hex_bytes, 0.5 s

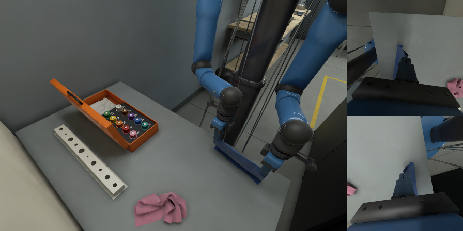R 222 581 484, 1 100 0, 74 -1 67, 2. L 372 582 322, 0 100 0, -74 0 -67, 2. Base. Camera 701, 3 69 73, 100 -4 0

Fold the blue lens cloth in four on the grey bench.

7FB6348FF6E580B802FEB8039C490D90A7FE807FFC800800800
